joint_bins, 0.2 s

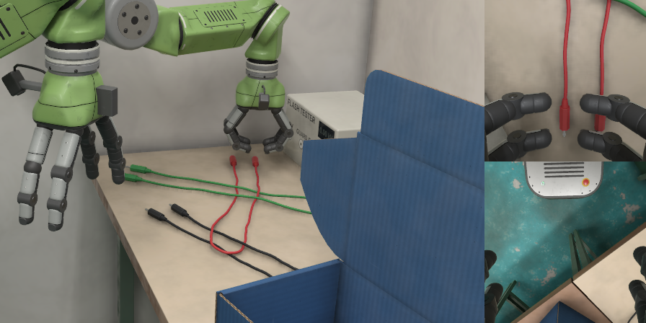R joints -40 -46 91 73 106 164 56, 318 3 187, 0 0 -100, 0 100 0, 126, tips 18 -74 147, 18 74 147, -18 74 147, -18 -74 147. L joints 58 12 49 29 144 110 107, 345 630 38, 0 0 -100, -93 -36 0, 23, tips 18 19 130, 18 -20 131, -18 -20 131, -18 19 131. Torso joints 752. Base. Camera 777 -768 571, -29 89 -36, 94 33 5

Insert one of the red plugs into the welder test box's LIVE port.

128 128 128 128 128 128 128 255 128 128 128 128 128 128 128 128 128 128 128 128 129 133 118 127 134 118 128 48 128 128 128 128 128 128 128 128 128 128 128 128 128 128 128 128
